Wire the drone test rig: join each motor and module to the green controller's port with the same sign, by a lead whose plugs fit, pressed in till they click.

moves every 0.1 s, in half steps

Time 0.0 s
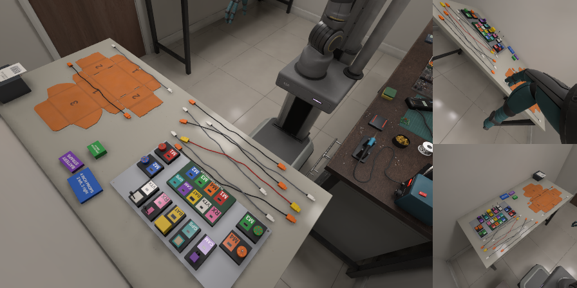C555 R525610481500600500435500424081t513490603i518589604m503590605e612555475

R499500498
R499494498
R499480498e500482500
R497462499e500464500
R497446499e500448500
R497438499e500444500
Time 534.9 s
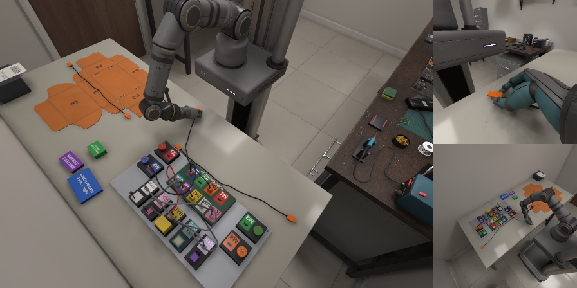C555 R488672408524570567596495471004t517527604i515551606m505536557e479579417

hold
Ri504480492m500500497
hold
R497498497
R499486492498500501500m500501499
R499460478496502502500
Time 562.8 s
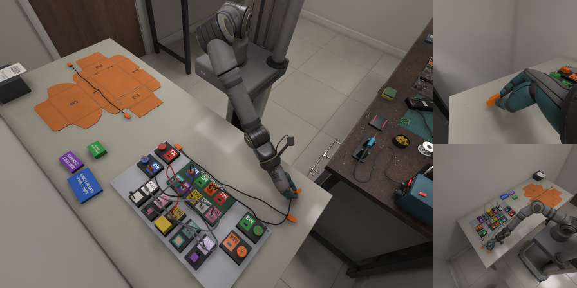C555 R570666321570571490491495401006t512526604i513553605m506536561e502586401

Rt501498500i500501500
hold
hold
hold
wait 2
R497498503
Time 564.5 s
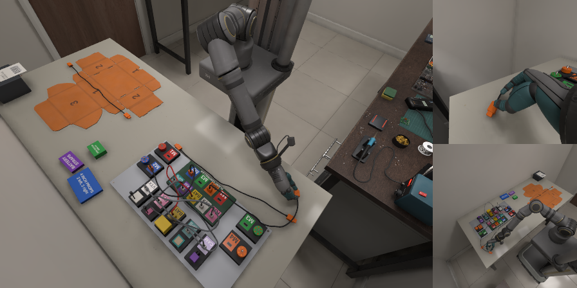C555 R570666320570571490491495401008t513524604i513554605m505537562e503584399

R475498522 B500513500
R474500525 B500514500
R472500525 B500515500
R470498526 B500515500
R471498528 B500516500
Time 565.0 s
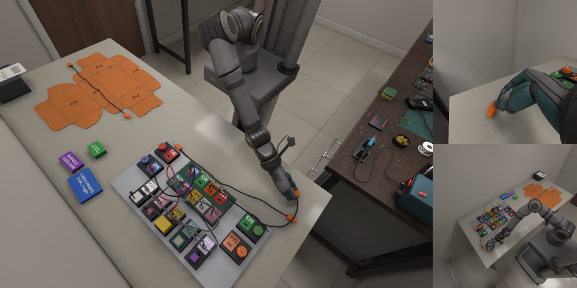C555 R570666320570571490491495401008t513524604i513554605m505537562e504582397

R469498529 B500516500
R469498529 B500517500
R467498530 B500517500
R465498530 B500518500
R467500530 B500518500
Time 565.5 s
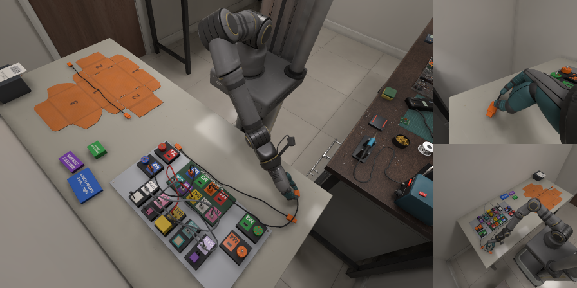C555 R570666320570570490491495401008t513524604i513554605m505537562e504580395

R467500530 B500518500
R467498530 B500518500
R466498532 B500518500
R467498530 B500517500
R467500530 B500517500
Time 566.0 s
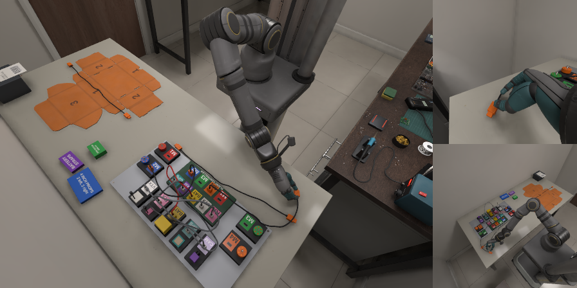C555 R571666320570571490491495401008t513524604i513554605m505537562e505579394

R469498529 B501516500
R469498529 B501516500
R470498526 B500516500
R472498525 B499515500
R475500524 B500514500
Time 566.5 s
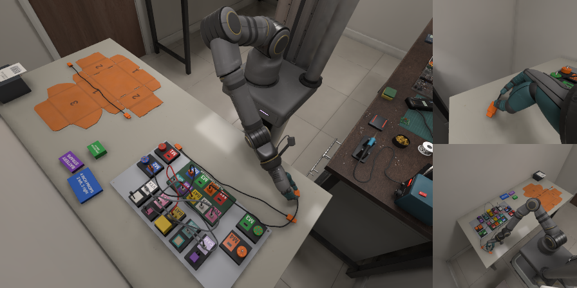C555 R571666320570571490491495401008t513524604i513554605m505537562e506578393

R475500524 B500513500
R475500522 B500512500
R478498520 B500511500
R480498520 B500510500
R480498515 B500509500
